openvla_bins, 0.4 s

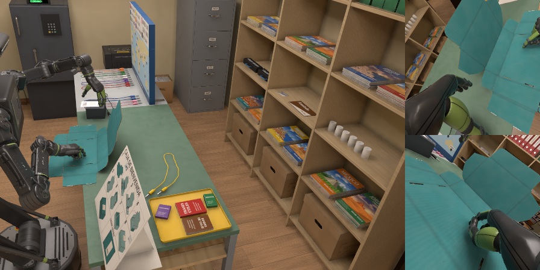R -637 128 1709, 17 71 68, 76 -53 37, 0, tips 33 77 95, 27 89 126, 6 40 64, -10 37 59, -22 37 54. L -624 -197 1896, -35 77 53, -88 -46 9, 96, tips 15 12 123, 21 -106 124, 4 -106 125, -12 -107 122, -27 -102 103. Base. Camera 1899, 7 -85 -52

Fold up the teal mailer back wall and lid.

128 128 128 128 128 128 1 128 128 128 129 136 127 128 128 128 128 128 128 128 128 128 128 128 127 128 128 128 255 128 128 128 128 128 128 128 128 128 128 128 128 128 128 128 128 128 128
